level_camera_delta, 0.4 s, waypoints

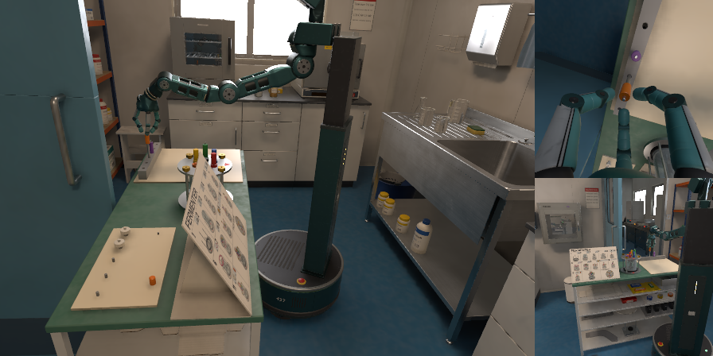R -511 477 1446, -13 99 -2, 98 13 -16, 32, tips 0 -24 153, 21 12 152, -21 12 152. Base. Camera 655, 2 43 90, 100 -5 0

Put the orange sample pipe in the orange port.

R500523500t500500500i500500500m500500500 B500500501
